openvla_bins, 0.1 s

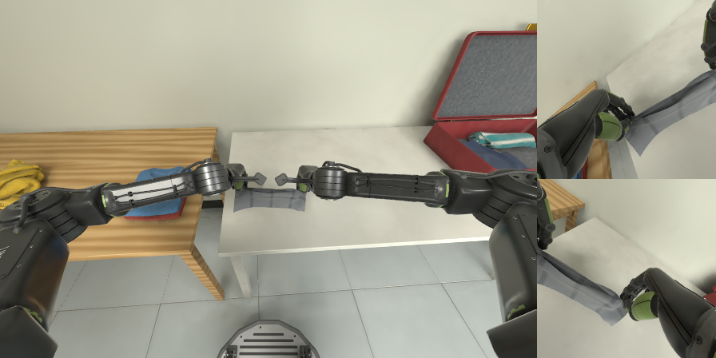R 106 37 628, -7 59 81, 3 -81 59, 0, tips 12 49 120, 20 58 125, 4 59 125, -12 52 121, -28 54 109. L -90 32 632, 7 59 80, -4 80 -59, 0, tips 18 -50 120, 26 -61 126, 4 -56 123, -12 -54 121, -28 -56 109. Base. Head 0 46. Camera 624, 0 -69 -73

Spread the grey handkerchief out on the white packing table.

129 129 126 129 128 128 0 128 128 128 128 128 128 128 128 128 128 128 128 128 128 128 129 129 125 129 128 128 0 128 128 128 128 128 128 128 128 128 128 128 128 128 128 128 111 120 131 128 128
